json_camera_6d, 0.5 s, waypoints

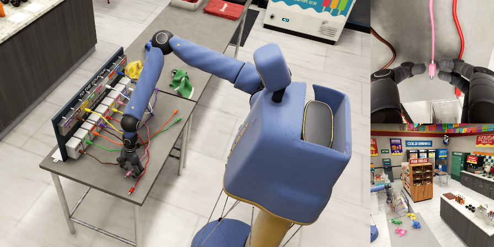R -302 261 1870, -12 74 67, 83 44 -34, 25, tips 0 -25 159, 15 23 160, -15 23 160. Base. Camera 1547, 8 -70 -71
{"arm": {"position": [-0.302, 0.261, 1.870], "rotation": [0.543, -0.514, 0.664, 0.832, 0.438, -0.341], "gripper": 0.025, "thumb": [0.000, -0.025, 0.159], "index": [0.015, 0.023, 0.160], "middle": [-0.015, 0.023, 0.160]}, "base": [0.000, 0.000, 0.000]}

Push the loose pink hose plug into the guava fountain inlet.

{"arm": {"position": [-0.303, 0.273, 1.882], "rotation": [0.536, -0.518, 0.667, 0.836, 0.438, -0.331], "gripper": 0.026, "thumb": [0.000, -0.024, 0.159], "index": [0.015, 0.023, 0.160], "middle": [-0.015, 0.023, 0.160]}, "base": [0.000, 0.000, 0.000]}
